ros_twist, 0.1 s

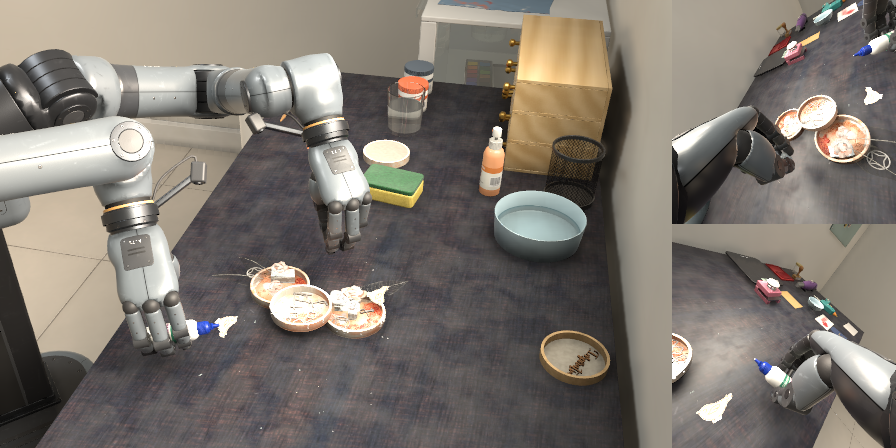R 467 229 803, 4 13 -99, 94 -33 -1, 20, tips 17 28 123, 25 64 124, 6 63 124, -14 61 121. L 413 485 809, 0 -1 -100, -100 10 0, 2, tips 17 -36 123, 24 -55 125, 6 -53 123, -13 -41 57. Camera 1146 38 1437, -70 43 -57, 52 85 0

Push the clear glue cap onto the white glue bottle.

right_twist: {linear: {x: 0.034, y: 0.038, z: 0.039}, angular: {x: 0.68, y: -0.15, z: 0.16}}
right_gripper: {position: 0.005}
right_thumb: {thumb_x: 0.000, thumb_y: 0.000, thumb_z: 0.000}
right_index: {index_x: 0.000, index_y: 0.000, index_z: 0.000}
right_middle: {middle_x: 0.000, middle_y: 0.000, middle_z: 0.000}
right_ring: {ring_x: 0.000, ring_y: 0.000, ring_z: 0.000}
left_twist: {linear: {x: 0.074, y: -0.092, z: 0.132}, angular: {x: -0.44, y: 0.08, z: 0.00}}
left_gripper: {position: 0.000}
left_thumb: {thumb_x: 0.000, thumb_y: 0.000, thumb_z: 0.000}
left_index: {index_x: 0.000, index_y: 0.000, index_z: 0.000}
left_middle: {middle_x: 0.000, middle_y: 0.000, middle_z: 0.000}
left_ring: {ring_x: 0.000, ring_y: 0.000, ring_z: 0.000}
